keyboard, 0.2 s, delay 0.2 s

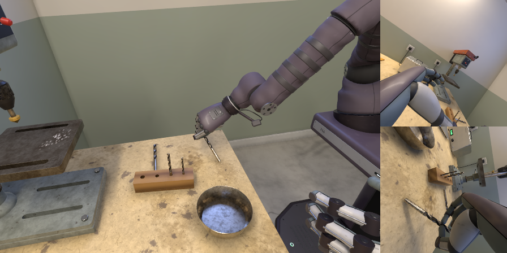R 24 456 628, -34 82 46, -80 1 -61, 0, tips 17 30 121, 17 50 123, 7 38 65, -9 37 57, -23 35 52. L 198 231 183, -47 20 86, 87 25 42, 114, tips 15 24 137, 21 -109 141, 4 -109 141, -13 -110 136, -28 -111 118. Camera 519, -2 55 84, 100 4 0

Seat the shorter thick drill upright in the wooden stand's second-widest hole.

R> a3 r7 s7 i3 q7 j4
